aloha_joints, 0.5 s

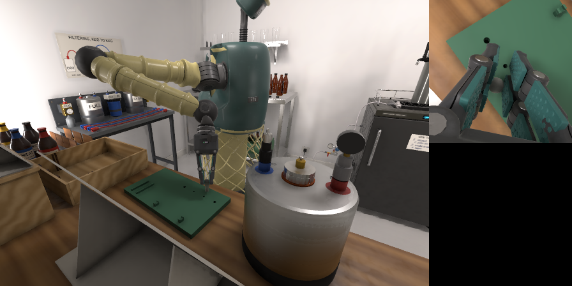R joints 125 73 38 136 48 66 89, 610 -379 870, 52 -15 -84, -28 -96 0, 15. Torso joints 607. Camera 1137 -520 1219, -88 28 -38, 31 95 -1
[2.176, 1.277, 0.666, 2.369, 0.840, 1.151, 1.556, 0.14, 0.607]

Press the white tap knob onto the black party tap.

[2.297, 1.254, 0.724, 2.345, 1.028, 1.188, 1.443, 0.07, 0.607]
